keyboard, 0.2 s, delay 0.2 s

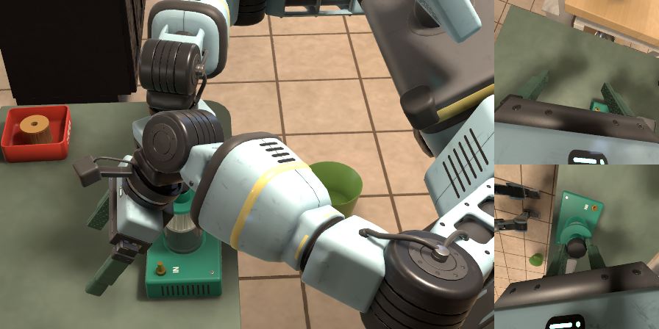R -107 801 849, -1 100 0, -86 -1 -51, 35. L -192 733 644, -57 82 -8, -13 0 99, 100. Base. Camera 1786, 0 67 74, 100 0 0

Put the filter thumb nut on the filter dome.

R> e24 x8
